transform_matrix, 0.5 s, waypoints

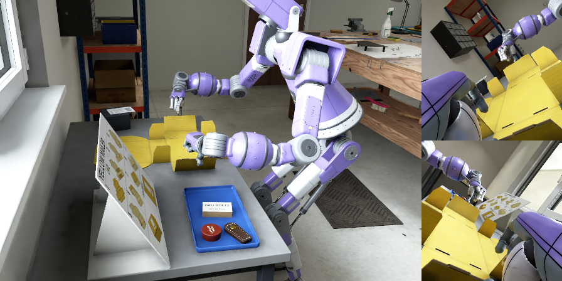R 484 -220 70, 14 49 -86, 22 83 51, 25, tips 17 20 105, 16 77 108, 7 43 74, -10 40 66. L 485 196 69, 13 -49 -86, -22 83 -51, 25, tips 17 -20 105, 16 -77 107, 6 -43 74, -10 -40 66. Base. Camera 703 1444 655, -20 -90 -39, -98 21 2
right matrix: -0.965 0.221 0.138 0.484 0.261 0.831 0.491 -0.220 -0.006 0.510 -0.860 0.070; gripper: 0.025; thumb: 0.017 0.020 0.105; index: 0.016 0.077 0.108; middle: 0.007 0.043 0.074; ring: -0.010 0.040 0.066
left matrix: -0.967 -0.216 0.132 0.485 -0.253 0.833 -0.491 0.196 -0.004 -0.509 -0.861 0.069; gripper: 0.025; thumb: 0.017 -0.020 0.105; index: 0.016 -0.077 0.107; middle: 0.006 -0.043 0.074; ring: -0.010 -0.040 0.066
base: 0.000 0.000 0.000

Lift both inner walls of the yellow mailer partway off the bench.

right matrix: -0.965 0.235 0.118 0.483 0.262 0.866 0.425 -0.238 -0.002 0.441 -0.898 0.046; gripper: 0.029; thumb: 0.017 0.017 0.107; index: 0.016 0.076 0.108; middle: 0.007 0.044 0.074
left matrix: -0.967 -0.230 0.110 0.486 -0.255 0.868 -0.425 0.213 0.002 -0.439 -0.898 0.047; gripper: 0.029; thumb: 0.017 -0.016 0.107; middle: 0.006 -0.043 0.073; ring: -0.010 -0.040 0.065
base: -0.001 0.000 0.000
